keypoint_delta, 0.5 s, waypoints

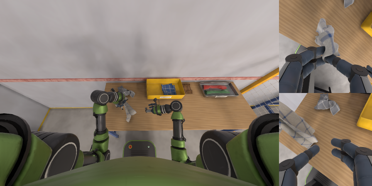R 74 714 304, -49 75 45, 81 20 56, 22, tips 0 -20 145, 12 19 147, -12 19 147. L -129 640 304, 8 99 13, 86 -13 49, 0, tips 0 6 142, 12 -6 145, -12 -5 144. Base. Head 0 58. Camera 978, 0 85 53, 100 0 0

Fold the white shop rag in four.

R515566504457465478454463513t500495500i500505500m500505500 L500500500t500478486i500518491m500516491 B500500500
